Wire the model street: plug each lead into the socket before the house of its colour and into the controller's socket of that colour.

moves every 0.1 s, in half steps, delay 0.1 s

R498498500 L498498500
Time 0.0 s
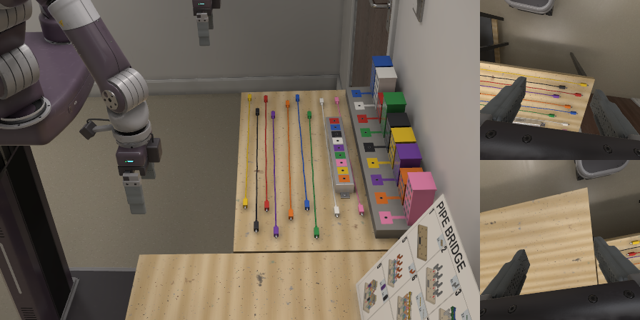C537 R444691474500600499506501600094e406582503 L467691645499600500507500600094e421583634

B503501500
B512505501
L500500502 B524509502
B536513502
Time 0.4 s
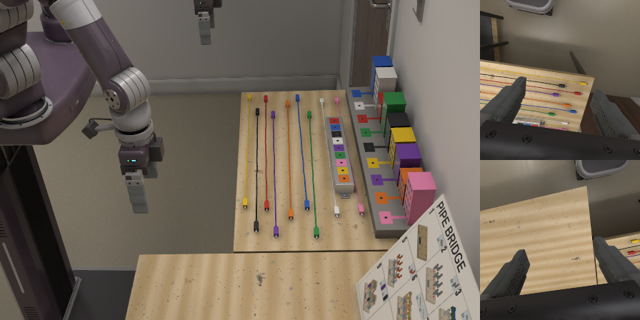C537 R446691475501600500506500600094e408582504 L469690646500600500506500600094e423583635

B545517503
B552520504
B556521504
B558522504
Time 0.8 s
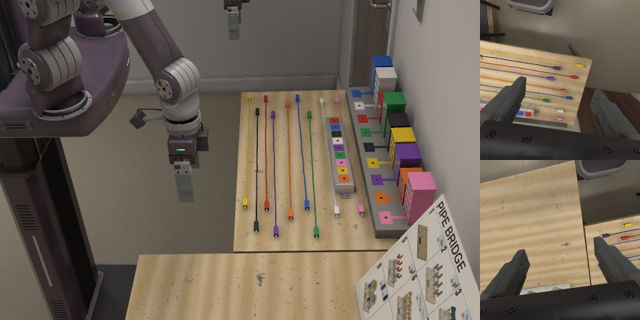C537 R469691483500600499505501600094e428582510 L490691654499600500505500600094e442583641

B557522504
B554520504
B547517503
B539515502
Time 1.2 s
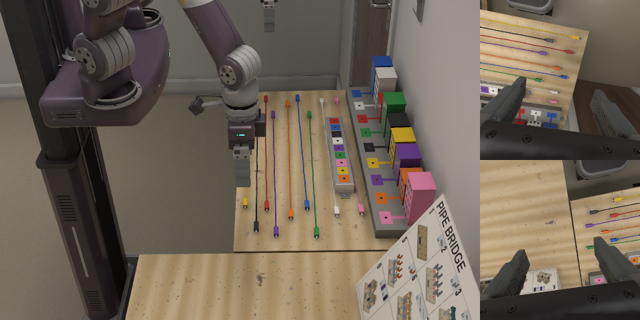C537 R496691492500600499504501600094e454582519 L515691664499600500504500600094e466583650

B529511502
B517506502
hold
hold
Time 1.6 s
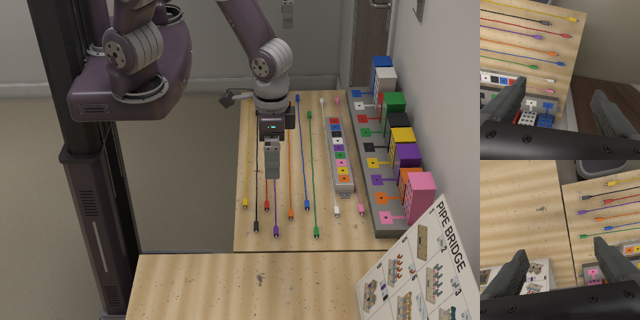C537 R507691496500600499504501600094e467582524 L525691668499600499504501600094e478583655

hold
hold
hold
hold
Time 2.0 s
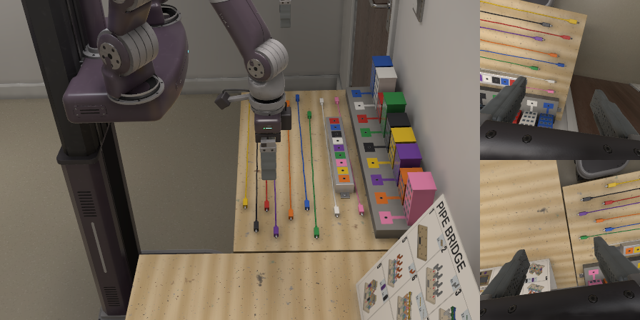C537 R506691495501600500504500600094e468582524 L524691667499600500504500600094e479583655

hold
hold
hold
hold
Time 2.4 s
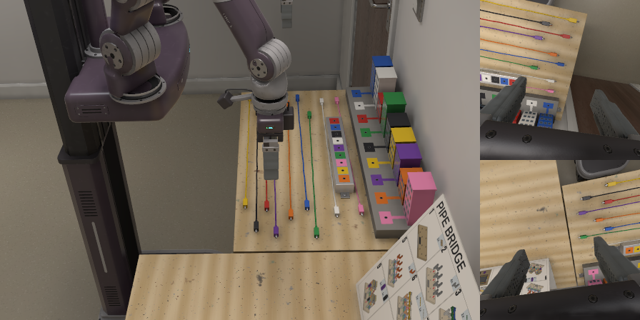C537 R506691496500600499504501600094e468582524 L524691668499600500504500600094e479583655

R500500500 L500500500
R500508500e502510500 L500508500e502510500
R498520502e500522500 L498520502e500522500
R496532502e500534500 L496532502e500534500
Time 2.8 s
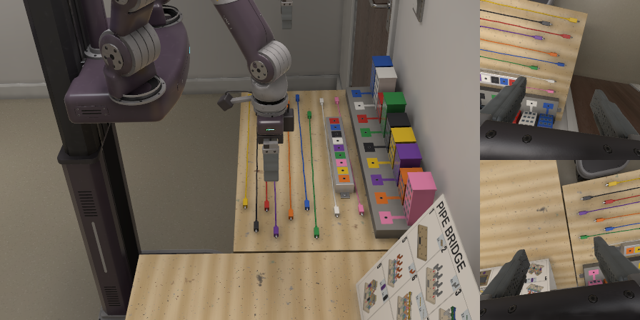C537 R507693496500600499504501600094e468583524 L525692668499600500504500600094e479584655

R498542500e502542498 L498544500e504542500
R498550500e506546496 L498550500e506548500
R498544500e502544498 L498544500e502544500
R498540500e500542500 L498542500e502542500
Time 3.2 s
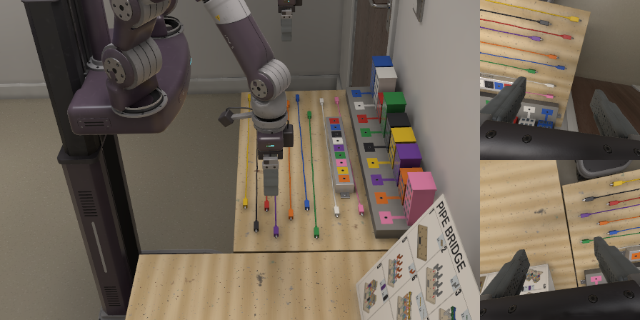C537 R506703496500600500504500600094e469591523 L524702668499600500504500600094e480593655

R498540500e500542500 L496540500e502542500
R498540502e500542500 L498538502e500542500
R498538502e500542502 L498538502e500542500
R498540500e500542500 L498540500e500542500
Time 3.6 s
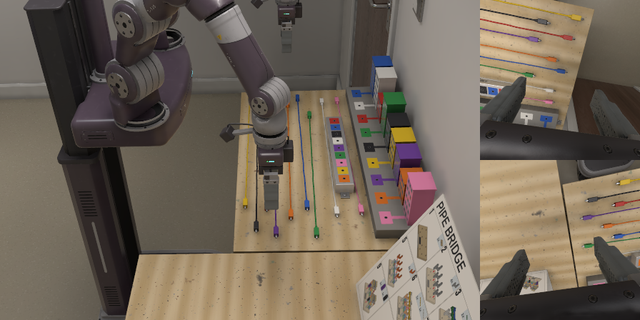C537 R506712496500600499504501600094e469601523 L524712668499600500504500600094e480602655

R498540500e502542500 L498542500e500542500
R498538500e500540500 L498540500e500542500
R498536500e500540500 L498536500e500540500
R498536502e500540500 L498536500e500540500
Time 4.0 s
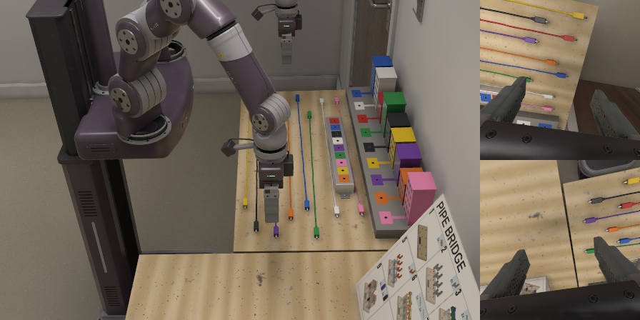C537 R506721496500600499504501600094e469610523 L524721668499600500504500600094e480611655

R498532502e498538502 L498532502e496538500
R498520500e494530504 L498520502e494528498
R498506500
hold
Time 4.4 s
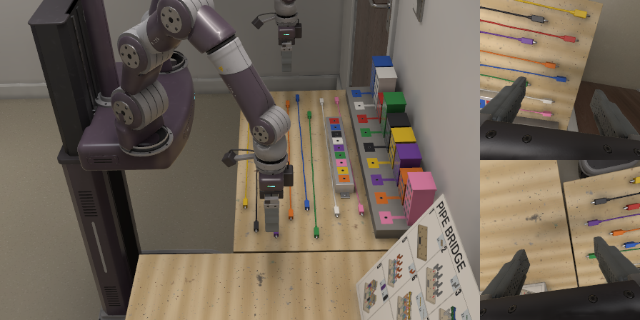C537 R506727496500600499504501600094e468618524 L524727668499600500504500600094e479619655

hold
hold
hold
R508500508500506494491 L506506498496494494491
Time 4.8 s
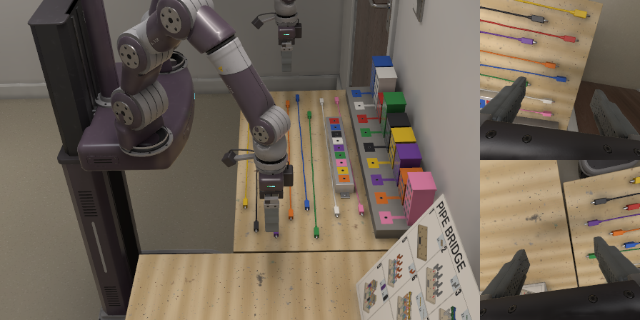C537 R506727496500600499504501600094e468618524 L524727668499600500504500600094e479619655

R521500517503512488482 L516514495493488488482
R537498528503516480500 L526520491491480482500
R550500539503522472491 L539524490489474475491
R564500549504526468500 L551526489492468470500
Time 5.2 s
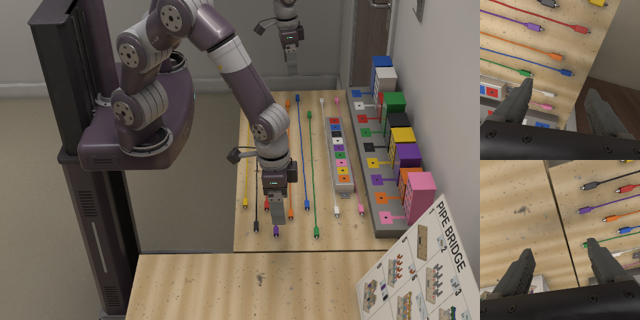C537 R513727500512599500514498599067e468618525 L529730666510599495492506600067e480620656

R575502558504530466491 L559524487494464466491
R585504562502532464500 L565522487500462464500
R591508565498532464492 L569518489506462464492
R591510565496532466500 L569514491512462467500
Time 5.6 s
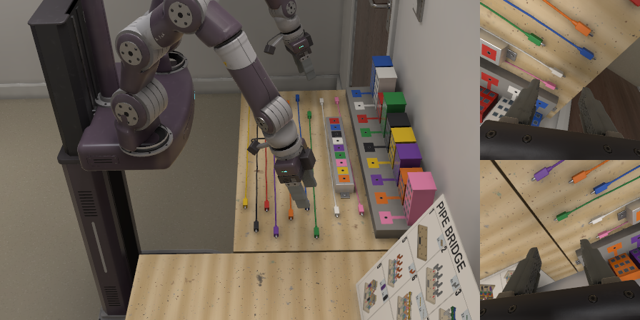C537 R530729513535593495535492593050e470618531 L543736663535594499468513594050e483624655

R587510563496534470491 L567512491516462469491
R583512560493536472500 L563510491518460471500
R579516556493538472491 L558508493519460473491
R570520548493542474500 L550506495521458477500
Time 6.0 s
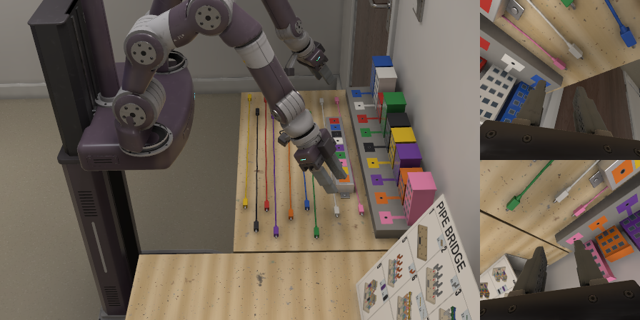C537 R549732525551583479556487582032e479625541 L557740662551583522445512582032e489632648

R558522539493544478491 L538506496521456483491
R544524532493546482500 L528508499519452487500
R535526526495548486495 L522510501514452491495
R523526517497550490500 L512512501510452497500
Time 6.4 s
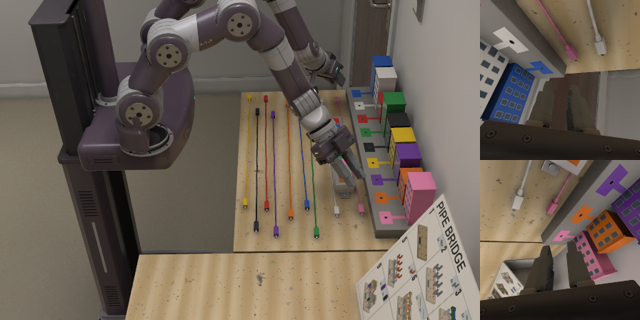C537 R561738533552574457578481560018e492635554 L565742662547572551421509561018e499641637

R515526513496550492500 L504514500506450500500
R508526508498550496500 L498516500502450504500
R500526504500548498500 L494516498500452506500
R496520502502544500500 L492512498496456508500
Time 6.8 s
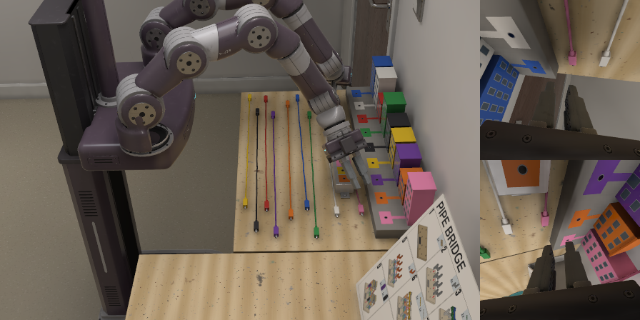C537 R564744535534571438594478526018e500647563 L567745662524570567404506528018e507651631

R494514500502538502500 L490510499493462510500
R494510500502528502500 L490506499494474508500
R494506500502518502500 L494504500496484504500
L496500500498492502500
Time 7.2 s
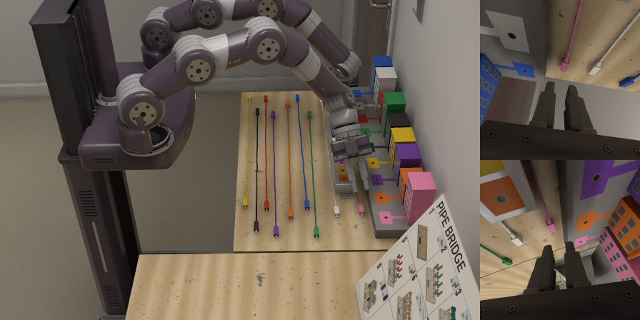C537 R563747536516572433598479501018e505655565 L566747662502574567400500503018e511660631

hold
hold
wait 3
R498496500 L496496500
hold
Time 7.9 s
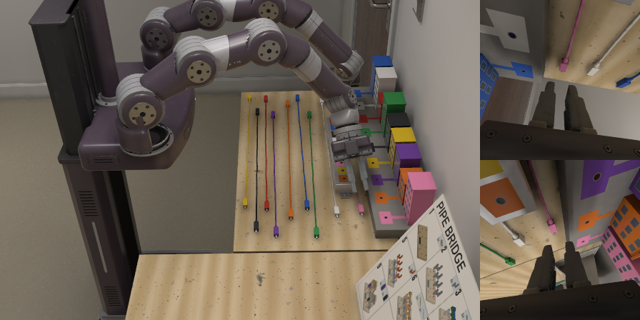C537 R563747535515573433598479499018e505656565 L565748662501574567400500501018e512661631

hold
hold
R496514494500502500500 L498514502
R497530490 L498530506
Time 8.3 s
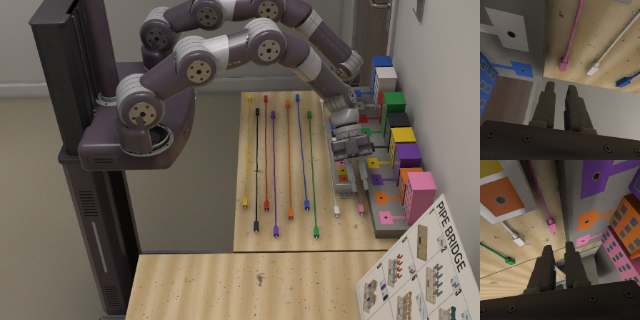C537 R563747535515573433598479499018e505656565 L565748662501574567400500501018e511661631

R499538490 L498538508
R498538494 L498538506
R496532496500502500500 L498532504
R498520496 L496524504
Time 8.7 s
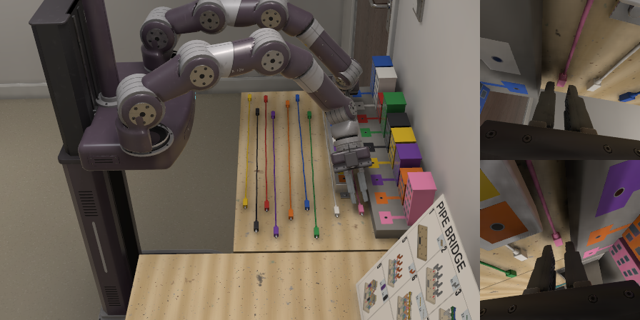C537 R562756533514573433598480498018e507662564 L565756663500574567400500501018e513667631

R498512498 L498512502
R498504500 L498504502
hold
L496498500
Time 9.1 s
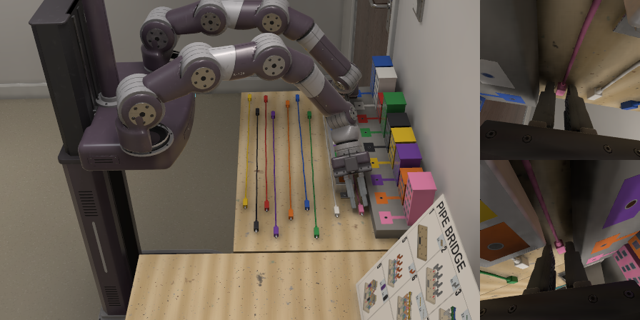C537 R562758533513573432598480498018e508665564 L565759663501574567400500501018e513670632

R498498500500500498482 L498498498500500498482
L498498500
hold
L498498500
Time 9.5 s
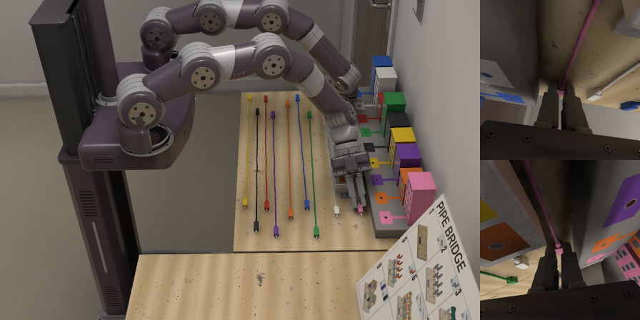C537 R562758533514572432598479498011e508665564 L565759663501574567400501501011e513670632

hold
hold
R494476500 L496470500
R490450499 L490442499
R474428501 L472418499
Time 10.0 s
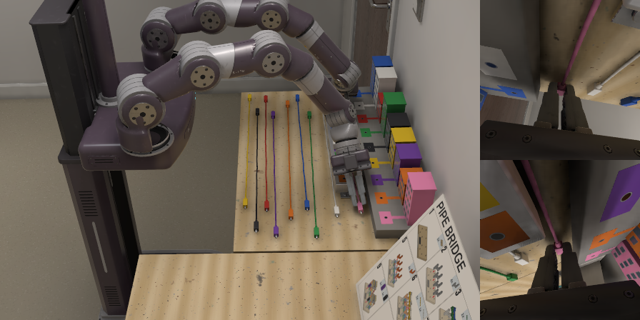C537 R562755533514572433598479498011e507663564 L565755663501574567400501501011e513668632

R452422504500500502500 L454410498
R422430504 L424420498500500502500
R400448505502502498500 L402440497498500500500
R410472503515502485500 L412466490489498485500
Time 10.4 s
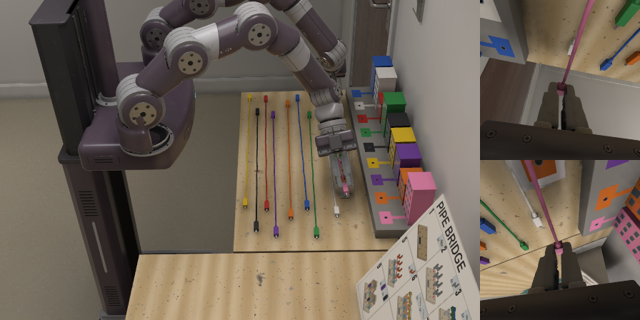C537 R550740534515573433598478499011e500646564 L552739663502575566400501502011e506648632

R436490503531502474500 L437488479476496469500
R470500496540508470500 L466500456466498464500
R497500490544514470500 L487504435462502468500
R517500483544518470500 L502504418459504472500
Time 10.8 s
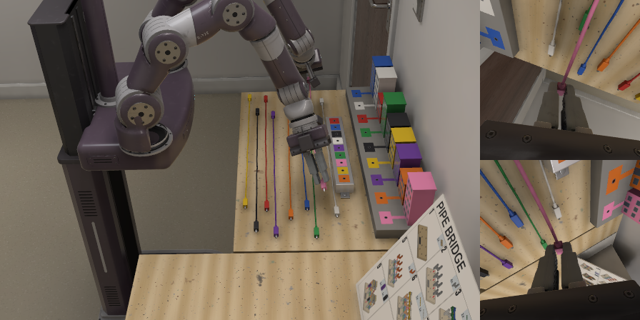C537 R539738534529581450591461488011e488632560 L541736656519584551403523499011e493631633

R527496477543522472500 L509500404457504474500
R535492474543522476500 L511498394455502478500
R541490472543522476500 L514498389451502481500
R550492470543524476500 L518500383449502485500
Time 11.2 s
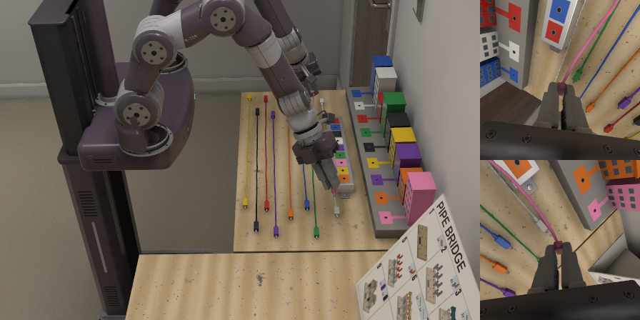C537 R546738529539588472578452459011e485629548 L543736635536591523408539491011e486626631

R552492469545524476500 L522500379448502489500
R554492469545520478500 L522500379446502493500
R556492469545518478500 L522500381444500495500
R556496471547518480500 L524502387444498499500
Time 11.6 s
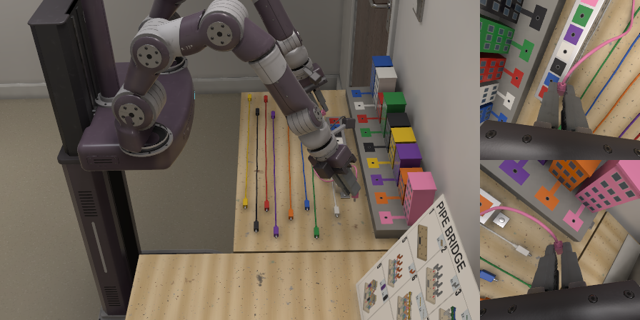C537 R557737522551586494561459432011e485632537 L547737609542590488411538476011e486626628

R553498475547516482500 L521506395444496503500
R549504482547512484500 L519510405443494509500
R543508490547508484500 L516512419445494511500
R534514498543504488500 L513516437451494512500
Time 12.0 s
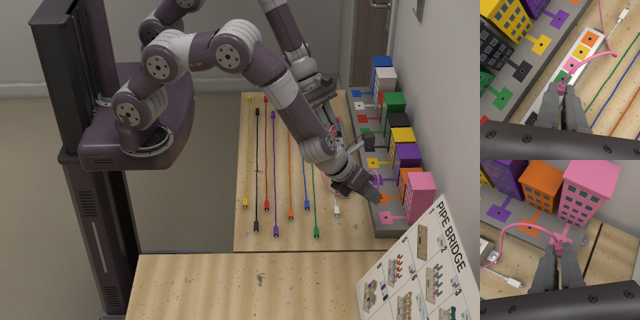C537 R568738517562577517548480414011e490638526 L552739587539581455411520460011e494631625

R526516505536500492500 L510518456457494510500
R516514507526500493500 L507514474470496508500
R508510506516500497500 L505508486480496505500
L500504496490498503500
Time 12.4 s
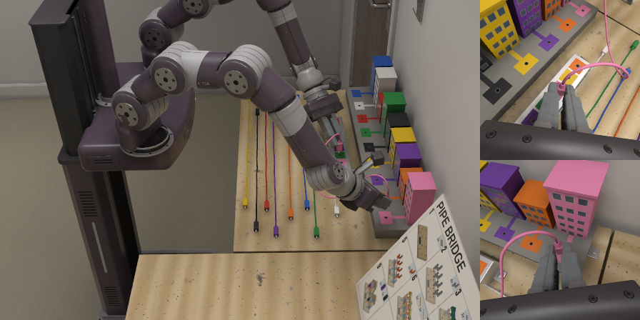C537 R574742517566567534546499411011e495649518 L554742578535569436412502453011e501641625

R498498504502500498500
hold
hold
hold
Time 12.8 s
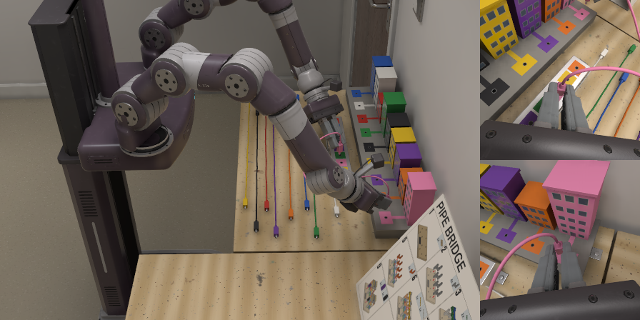C537 R574742518567565536546501411011e495650517 L554742578535567435412499453011e502643625

R500498502
hold
L498500502
hold
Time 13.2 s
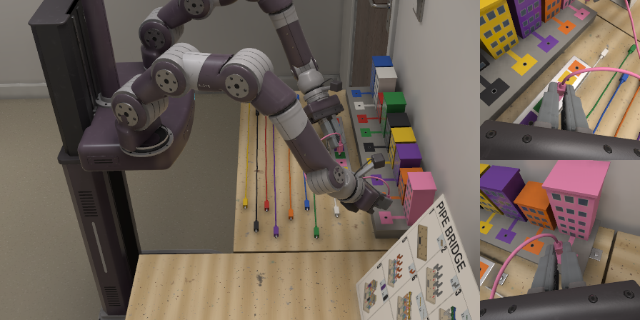C537 R574742518567565536546501411011e495650517 L554743578535567435412499453011e502643625

hold
hold
R498504500 L502502498
R498512500498500500500 L504508492498500500500
R500518500 L504514492
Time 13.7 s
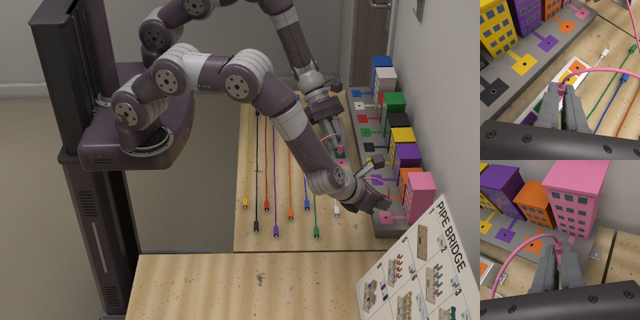C537 R574743518567566535546501411011e495651517 L555743577534567435412499453011e502643625

R500520500498500500500 L502514494498500498500
R498518502 L500512498
R496514502 L500510500
R498510502 L498510502
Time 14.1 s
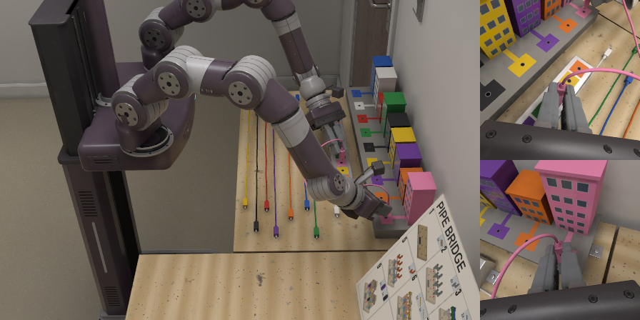C537 R574748518567566535547500412011e497654517 L555747576535566434412499453011e504647624

R498510502 L498510502
R498514502 L498514502
R498520502 L498518502
R498526502 L498524502
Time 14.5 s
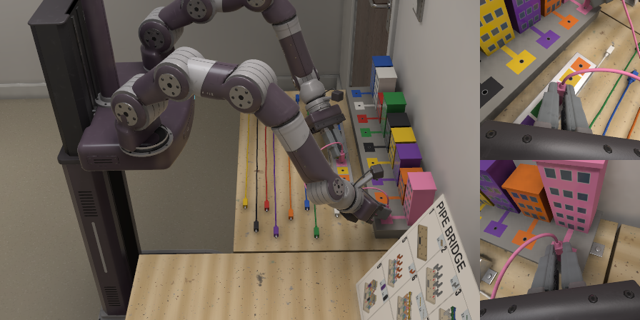C537 R574750518567565535547500412011e497656516 L555749576535566434412500453011e505649624

R500530502 L500528500
R500528502 L500522500
R498520500
R498510500 L498510502
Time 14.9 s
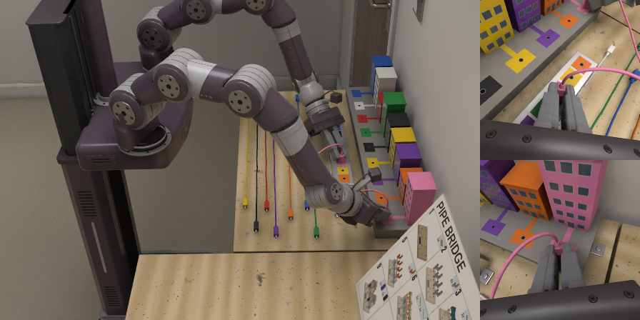C537 R574751518568564535547499412011e498659516 L555750576536564432412500453011e506652624

R498500500 L498500502
R498498500 L498498502
hold
R498502500 L498504502
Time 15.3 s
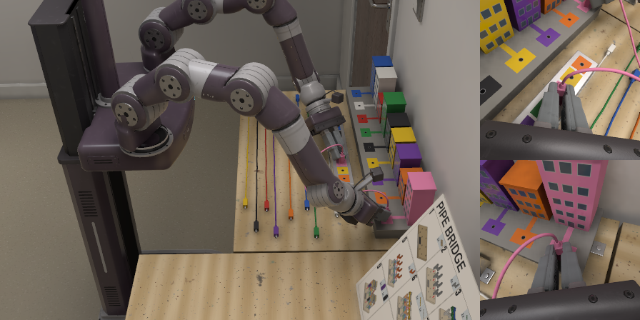C537 R574751518567566535547500412011e498658516 L556750576535566433412499453011e506651624

R498508500 L498508502
hold
hold
hold
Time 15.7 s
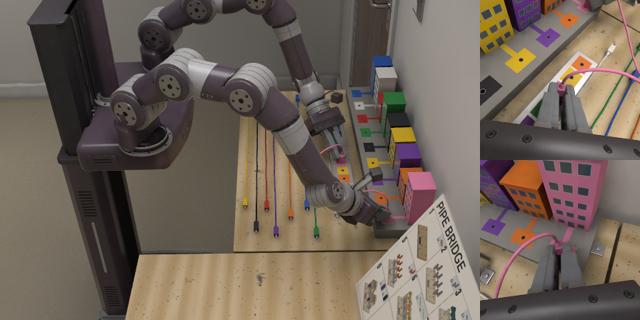C537 R574751518567565535547500412011e498658516 L555750576536565433412500453011e506651624

R498504500 L498504502
R498502500498500504510 L498502502502498502510
R498502500498500504507 L498502502502498502507
hold
hold
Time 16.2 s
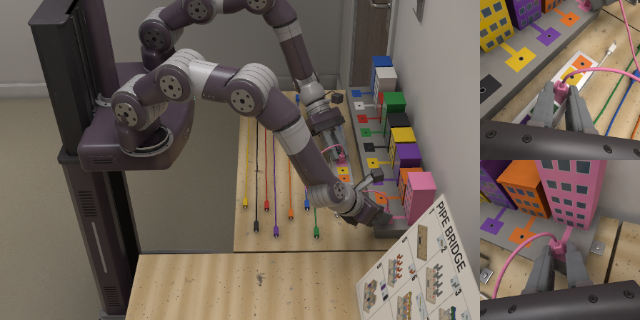C537 R574752517566566535547500412021e498658516 L556751576535566434412499452018e506651623

R496494502 L496494504
R492488500 L494488508
R484478495 L491480514
R476462491 L487464523
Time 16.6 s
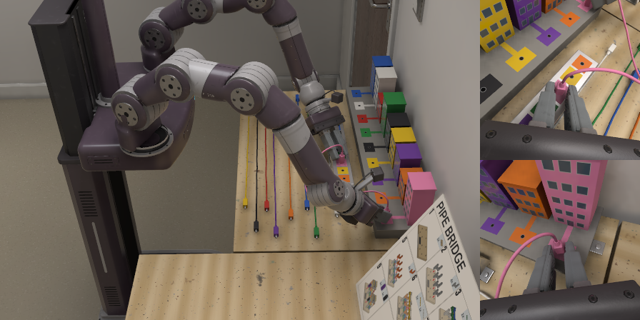C537 R573751517566567535547500412018e497657516 L555750577535566434412499452018e505650624

R473452489498500500500 L485452527502502498500
R475454489488500499500 L487460523510504495500
R479464489476500499500 L493474522520504491500
R480468493468498500500 L495480524529508487500
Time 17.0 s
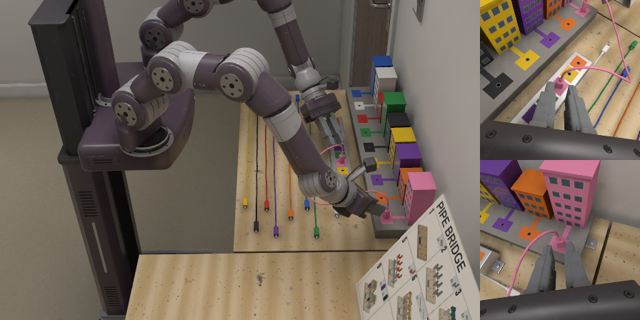C537 R568742514566568532547496412018e492648516 L553742581536568436412503453018e501641627

R478468495460496502500 L496480530537510484500
R476470499454494506500e480452539 L496482538543510484500
R476476503451490510500e486456543 L498484546545508484500
R477484511451488512500 L501490554545508486500e476476493
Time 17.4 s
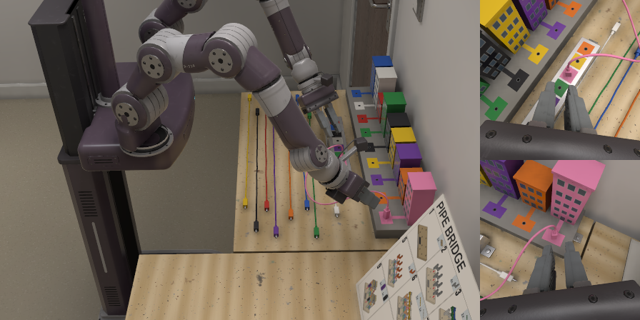C537 R564736513565575513549472418018e487637524 L552738588540578453410524463018e495633626

R479492517453486514500 L503496562547508490500e484480497
R481498519457484514500 L503498566544506494500
R481502521459484516500 L501500566542504496500
R479506527461482518500 L498502574542502500500
